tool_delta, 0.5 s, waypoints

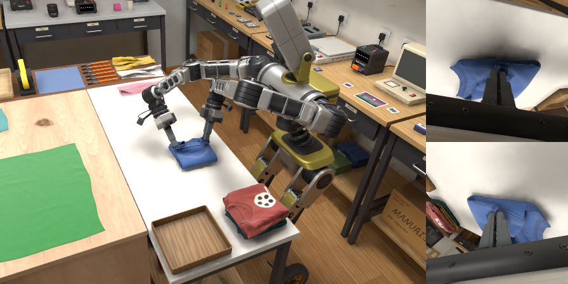R -106 855 1166, 45 77 -46, -31 62 72, 2. L 17 854 1221, -19 90 -40, 43 -29 -86, 3. Base. Camera 1767, 3 58 81, 100 -5 0

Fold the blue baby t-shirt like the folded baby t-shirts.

R502519506507499499498 L505485512498501501497 B500500500
